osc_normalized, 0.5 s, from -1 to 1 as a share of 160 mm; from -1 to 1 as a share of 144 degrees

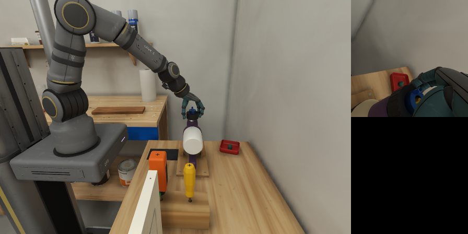R 464 194 204, -1 -3 -100, 89 45 -2, 56, tips 13 5 104, 18 74 105, 4 74 106. Base. Camera 452 -501 486, -8 92 -38, 100 7 -2

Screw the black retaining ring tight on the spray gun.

[0.005, -0.002, 0.014, 0.004, -0.001, 0.396, -0.39, 0.000, 0.000, 0.000, 0.000, 0.000, 0.000, 0.000, 0.000, 0.000, 0.000, 0.000, 0.000]
